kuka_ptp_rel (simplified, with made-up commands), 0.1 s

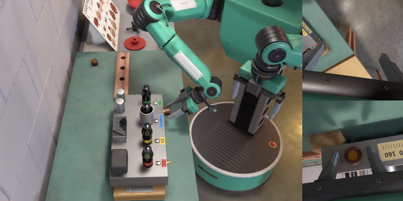R joints 107 9 -126 117 -112 98 -25, 525 -117 80, 53 -55 -64, 72 69 0, 54. L joints 127 37 -101 84 -61 105 -132, 590 221 422, 0 0 -100, 0 100 0, 110. Torso joints 549. Base. Camera 1235 416 1094, -51 -46 -73, -67 74 -1

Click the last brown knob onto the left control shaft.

R: PTP_REL {A1 1.11, A2 0.37, A3 1.10, A4 0.89, A5 1.27, A6 0.77, A7 0.41}
